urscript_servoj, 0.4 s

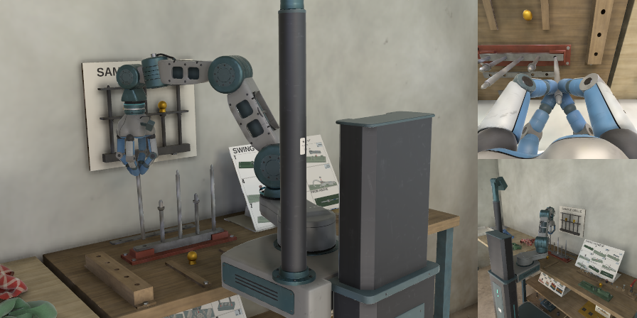R joints 22 -52 22 77 -1 82 -9, 576 148 266, 0 0 -100, 77 64 0, 5, tips 0 -12 156, 14 0 157, 0 12 157, -10 0 157. Torso joints 590. Base. Camera -860 964 600, 76 -63 -19, -64 -77 -2
servoj([0.3875, -0.9098, 0.3764, 1.3353, -0.0181, 1.4271, -0.1504])
rq_move(247)
set_thumb([0.000, -0.012, 0.156])
set_index([0.014, 0.000, 0.157])
set_middle([0.000, 0.012, 0.157])
set_ring([-0.010, 0.000, 0.157])
set_torso([0.590])
set_base([0.000, 0.000, 0.0000])

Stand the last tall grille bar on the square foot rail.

servoj([0.4047, -0.9210, 0.3774, 1.3656, -0.0056, 1.3981, -0.1696])
rq_move(255)
set_thumb([0.000, 0.009, 0.142])
set_index([-0.021, 0.000, 0.130])
set_middle([0.000, -0.022, 0.130])
set_ring([0.023, 0.000, 0.131])
